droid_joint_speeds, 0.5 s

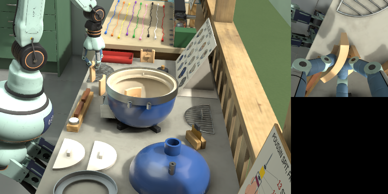R joints -37 -10 139 -10 42 44, 208 163 117, 0 1 -100, 100 0 0, 4, tips 0 -14 146, 4 8 143, -3 8 142. Torso joints 160. Base. Camera 482 -1634 901, -1 89 -46, 100 5 6

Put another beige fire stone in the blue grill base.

[0.64, -0.25, -0.40, 0.15, 0.64, 0.28, 0.78, 0.000, 0.001, -0.002, -0.001, -0.001, -0.002, 0.001, -0.001, -0.002, 0.000, 0.000, 0.000, 0.000]
